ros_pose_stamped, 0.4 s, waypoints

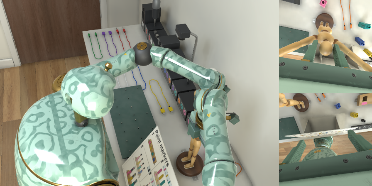R 411 -131 455, 0 0 -100, 0 -100 0, 110. L 536 46 334, -1 -2 -100, -8 -100 3, 40. Base. Camera 1 -618 1322, 26 64 -72, 94 -33 4
right_pose: {position: {x: 0.4115, y: -0.1310, z: 0.4554}, orientation: {x: 1.000, y: 0.001, z: -0.002, w: 0.001}}
right_gripper: {position: 0.1100}
left_pose: {position: {x: 0.5364, y: 0.0457, z: 0.3335}, orientation: {x: 0.999, y: -0.042, z: -0.002, w: 0.012}}
left_gripper: {position: 0.0404}
base: {forward: 0.0000, left: 0.0000, turn_left: 0.000}

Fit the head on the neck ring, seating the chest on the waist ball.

right_pose: {position: {x: 0.4116, y: -0.1311, z: 0.4552}, orientation: {x: 1.000, y: 0.001, z: -0.002, w: 0.001}}
left_pose: {position: {x: 0.5280, y: 0.0533, z: 0.3739}, orientation: {x: 0.999, y: -0.042, z: -0.002, w: 0.008}}
